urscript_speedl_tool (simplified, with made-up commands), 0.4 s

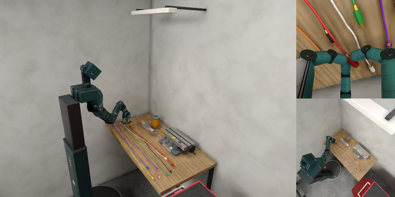R -220 1046 1843, 4 99 9, -90 -1 43, 5, tips 0 -6 133, 16 9 135, -7 4 134. Base. Camera 1940, 1 37 93, 100 -2 0

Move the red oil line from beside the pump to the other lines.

speedl(in_tool([-0.024, 0.073, 0.085, 0.07, 0.13, 0.06]), a=5)
rq_move(238)
set_thumb([0.000, 0.000, 0.000])
set_index([0.000, 0.000, 0.000])
set_middle([0.000, 0.000, 0.000])
set_base([0.000, 0.000, 0.000])
